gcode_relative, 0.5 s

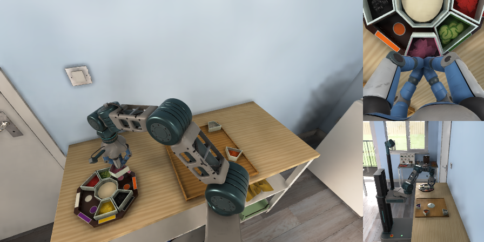R 534 245 93, 0 -1 -100, 100 -2 0, 3, tips 0 -11 155, 11 0 156, 0 11 156, -10 0 156. Base. Camera 20 134 724, 71 -26 -65, -34 -94 0

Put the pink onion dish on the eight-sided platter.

G91 G1 X-1.9 Y2.2 Z-23.2 A0.2 B0.4 C0.5 S0.0
